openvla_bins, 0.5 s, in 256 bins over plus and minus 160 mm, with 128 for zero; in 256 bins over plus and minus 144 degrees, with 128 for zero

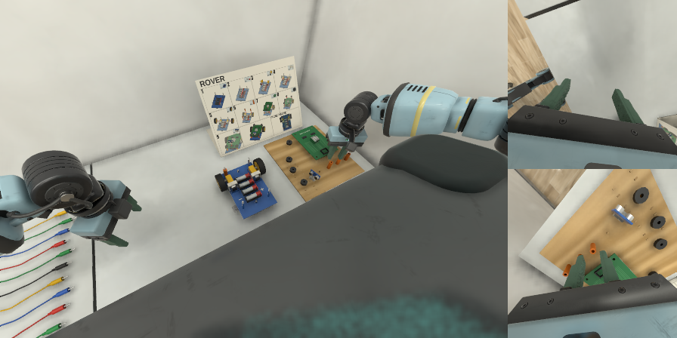R 301 -50 703, 0 59 81, -100 -3 2, 28. L -309 138 469, 0 58 81, 1 -81 58, 78. Base. Camera 1371, 0 -59 -81

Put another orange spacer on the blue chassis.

128 141 149 128 128 127 65 128 128 128 128 128 128 180 128 128 128
